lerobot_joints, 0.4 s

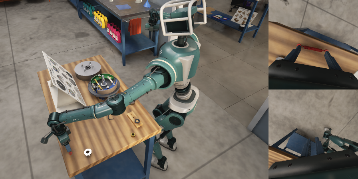R joints 106 75 -88 112 -80 104 -66, 385 -359 205, 0 0 -100, -97 -26 0, 16. L joints 78 76 -91 39 98 -80 31, 368 718 31, 0 0 -100, 93 -37 1, 81. Torso joints 385. Base. Camera -245 1022 947, 37 -65 -67, -86 -51 1
{"right_j1.pos": 105.6, "right_j2.pos": 75.1, "right_j3.pos": -88.4, "right_j4.pos": 112.1, "right_j5.pos": -79.6, "right_j6.pos": 104.0, "right_j7.pos": -66.5, "right_grip.pos": 15, "left_j1.pos": 78.1, "left_j2.pos": 75.6, "left_j3.pos": -91.2, "left_j4.pos": 39.1, "left_j5.pos": 98.5, "left_j6.pos": -79.7, "left_j7.pos": 31.1, "left_grip.pos": 74, "t1.pos": 385.0, "forward.pos": 0.0, "left.pos": 0.0, "turn_left.pos": 0.0}

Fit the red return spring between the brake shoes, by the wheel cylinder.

{"right_j1.pos": 105.6, "right_j2.pos": 75.1, "right_j3.pos": -88.4, "right_j4.pos": 112.1, "right_j5.pos": -79.6, "right_j6.pos": 104.0, "right_j7.pos": -66.5, "right_grip.pos": 15, "left_j1.pos": 76.0, "left_j2.pos": 74.8, "left_j3.pos": -91.2, "left_j4.pos": 37.9, "left_j5.pos": 99.8, "left_j6.pos": -78.2, "left_j7.pos": 30.7, "left_grip.pos": 74, "t1.pos": 385.0, "forward.pos": 0.0, "left.pos": 0.1, "turn_left.pos": 0.0}
